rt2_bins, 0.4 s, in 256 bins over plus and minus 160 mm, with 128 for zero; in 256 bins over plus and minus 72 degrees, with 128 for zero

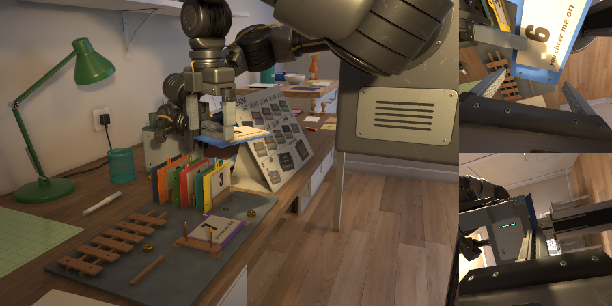R 414 34 234, -93 38 0, 0 0 -100, 5. L 399 101 258, 0 0 -100, -93 37 0, 110. Base. Camera 9 701 422, 48 -83 -29, -87 -49 -2

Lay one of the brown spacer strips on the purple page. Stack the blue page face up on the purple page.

0 128 128 128 128 128 128 255 128 127 115 128 128 127 0 128 128 128
